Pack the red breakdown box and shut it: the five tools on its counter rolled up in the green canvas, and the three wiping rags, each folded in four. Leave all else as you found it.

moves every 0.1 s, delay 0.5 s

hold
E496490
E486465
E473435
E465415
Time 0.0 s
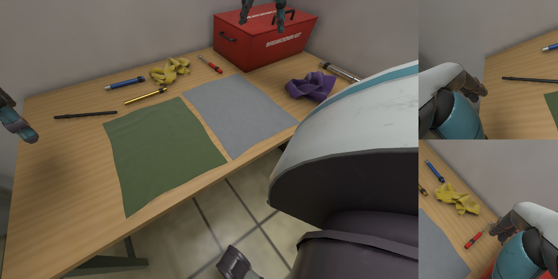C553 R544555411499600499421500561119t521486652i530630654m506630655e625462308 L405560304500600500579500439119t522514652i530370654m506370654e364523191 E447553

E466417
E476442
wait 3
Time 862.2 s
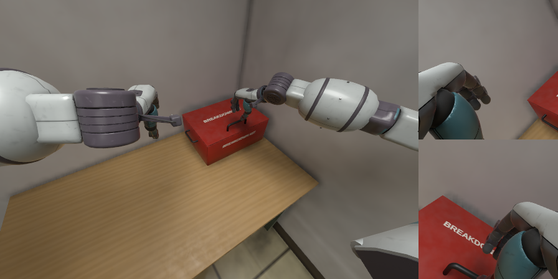C546 R535620408491598518452479585038t521528653i530586655m506587654e644572305 L457583349493591540516541410084t521494653i530390655m506390654e351537281 E488545

R488483466501502501500t500495500i500505500m500505500 Li500498500m500498500
R488484467502502500500t500498500i500502500m500501500 Lt500502500i500498500m500498500
R489490471501502500500t500496500i500504500m500504500 Lt500502500m500498500
R491493478t500493500i500506500m500506500 Lt500502500i500498500m500498500
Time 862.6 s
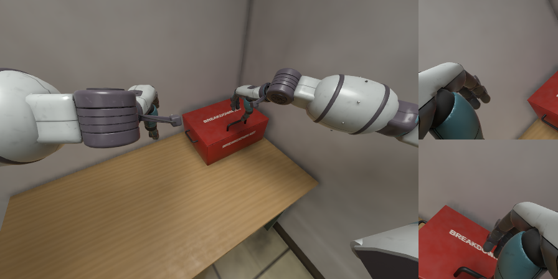C546 R533611396490597521456477587045t521524653i530590655m506590654e648569301 L457583349493591540516541410088t521496654i530388655m506387654e351537281 E488545

R494496488500501501500t500490500i500509500m500510500
Rt500489500i500511500m500511500 Lt500502500i499497500m500498500
Rt501489500i499511500m500511500
Rt501489500i499511500m500511500 Li500499500
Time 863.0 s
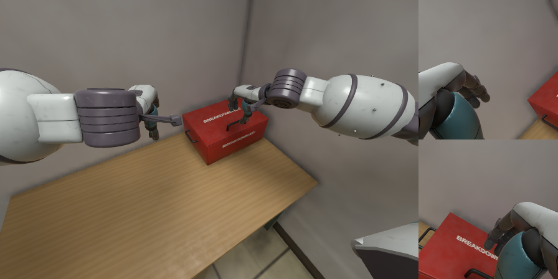C546 R528604383490597524459474587054t521520653i530594655m506594654e650567299 L457583349492591540516541410093t521499654i530385655m506385654e351537281 E488545

Rt500489500i500511500m500511500
Rt500493500
Rt500498500
hold
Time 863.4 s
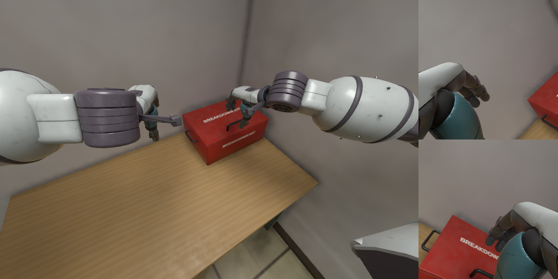C546 R526603378489596524460474588076t521509653i530606655m506606655e650567298 L457583349492591540516541410098t521502653i530382655m505383654e351537281 E488545

hold
hold
hold
L499500502
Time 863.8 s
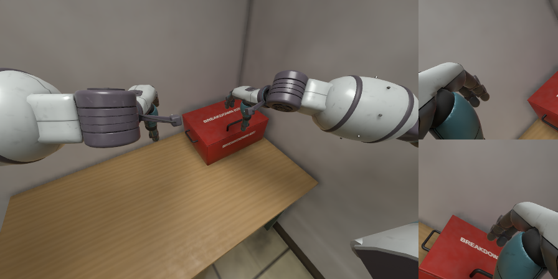C546 R526603379489596524460474588100t521497653i530618655m506618655e650567298 L457583349492591540516541410099t521502653i530382655m505382654e351537281 E488545

hold
hold
hold
hold
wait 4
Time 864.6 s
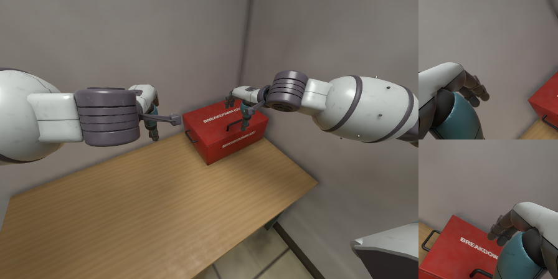C546 R526603379489597524460474588100t521498653i530618655m506618655e650567298 L456583349492591540516541410099t521502653i530382655m505382654e351537281 E488545

hold
hold
hold
hold
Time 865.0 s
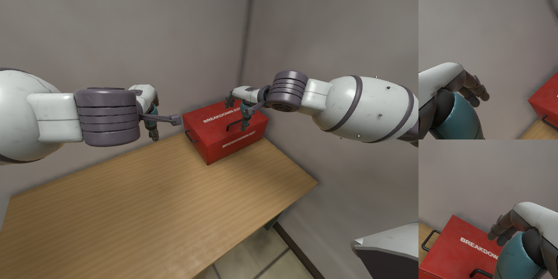C546 R526603379489597524460474588100t521498653i530618655m506618655e650567298 L456583349492591540516541410099t521502653i530382655m505382654e351537281 E488545

hold
hold
hold
hold
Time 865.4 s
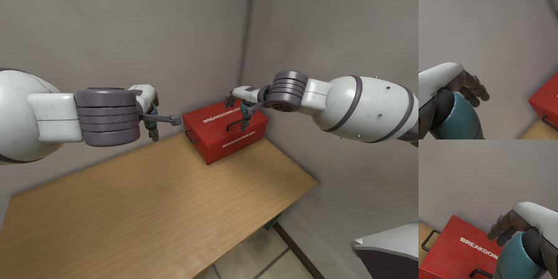C546 R526603379489597524460474588100t521498653i530618655m506618655e650567298 L456583349492591540516541410099t521502653i530382655m505382654e351537281 E488545

done
